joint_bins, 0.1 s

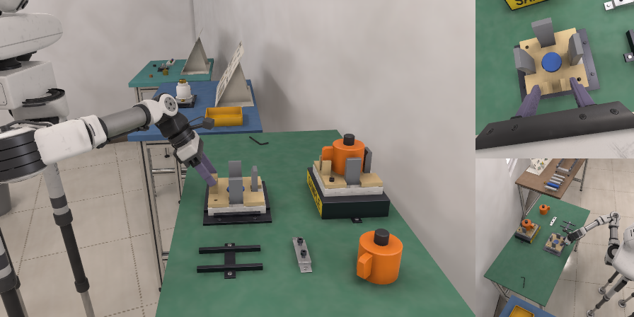R joints 71 102 -82 136 -103 72 62, 678 6 86, 50 7 -86, 14 -99 1, 58. Torso joints 579. Base. Camera 865 -930 559, -11 91 -41, 99 10 -4

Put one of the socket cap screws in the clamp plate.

129 130 134 116 143 130 106 125 128 128 128 128
